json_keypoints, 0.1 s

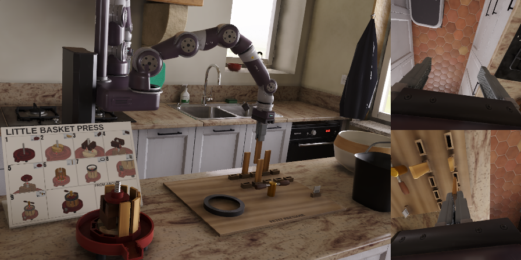R 540 -328 186, 0 0 -100, 1 100 0, 8. L 192 416 353, 0 0 -100, 0 100 0, 94. Base. Camera -546 -1574 623, 50 82 -26, 86 -50 10
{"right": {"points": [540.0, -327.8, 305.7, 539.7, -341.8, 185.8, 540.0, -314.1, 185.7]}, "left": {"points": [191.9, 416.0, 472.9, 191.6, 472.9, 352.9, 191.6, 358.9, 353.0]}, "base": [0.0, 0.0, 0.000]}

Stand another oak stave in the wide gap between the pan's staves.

{"right": {"points": [537.0, -330.8, 363.1, 536.0, -340.4, 243.1, 536.5, -320.4, 243.1]}, "left": {"points": [191.7, 415.9, 473.0, 191.5, 472.8, 353.0, 191.5, 358.8, 353.1]}, "base": [-0.1, 0.0, 0.000]}
